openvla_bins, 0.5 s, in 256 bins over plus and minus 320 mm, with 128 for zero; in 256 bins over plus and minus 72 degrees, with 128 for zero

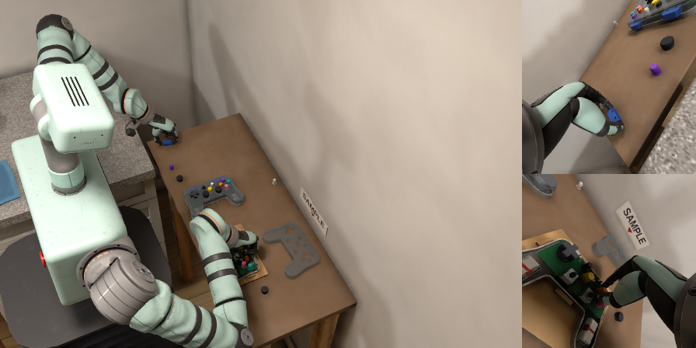R -38 219 1630, 4 74 68, 90 -32 29, 3, tips 13 27 104, 13 49 106, 6 37 57. L -296 -100 1915, -3 63 78, -99 9 -11, 16, tips 13 -20 105, 13 -60 106, 5 -36 63. Base. Camera 1452, 3 -63 -78

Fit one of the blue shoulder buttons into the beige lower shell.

128 125 125 128 128 128 36 128 126 128 128 131 128 128 128 129 128 124 124 128 128 128 0 128 124 127 128 132 127 128 128 127 128 128 128
